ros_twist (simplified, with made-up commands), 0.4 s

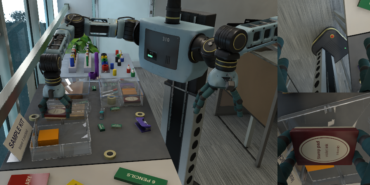R 528 -189 889, -1 0 -100, -73 68 1, 82, tips 19 -48 131, 19 50 131, -19 50 131, -19 -48 131. L 273 390 1063, 0 0 -100, 67 -74 0, 112, tips 19 66 131, 19 -66 131, -19 -66 131, -19 66 131. Base. Camera 964 740 1451, -64 -65 -42, -73 69 4

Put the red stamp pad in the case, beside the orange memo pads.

right_twist: {linear: {x: 0.015, y: -0.019, z: -0.050}, angular: {x: -0.01, y: 0.00, z: 0.30}}
right_gripper: {position: 0.068}
right_thumb: {thumb_x: 0.000, thumb_y: 0.000, thumb_z: 0.000}
right_index: {index_x: 0.000, index_y: 0.000, index_z: 0.000}
right_middle: {middle_x: 0.000, middle_y: 0.000, middle_z: 0.000}
right_ring: {ring_x: 0.000, ring_y: 0.000, ring_z: 0.000}
left_twist: {linear: {x: 0.000, y: -0.001, z: 0.000}, angular: {x: 0.00, y: 0.00, z: 0.00}}
left_gripper: {position: 0.112}
left_thumb: {thumb_x: 0.000, thumb_y: 0.000, thumb_z: 0.000}
left_index: {index_x: 0.000, index_y: 0.000, index_z: 0.000}
left_middle: {middle_x: 0.000, middle_y: 0.000, middle_z: 0.000}
left_ring: {ring_x: 0.000, ring_y: 0.000, ring_z: 0.000}
cmd_vel: {linear: {x: 0.000, y: 0.000}, angular: {z: 0.000}}
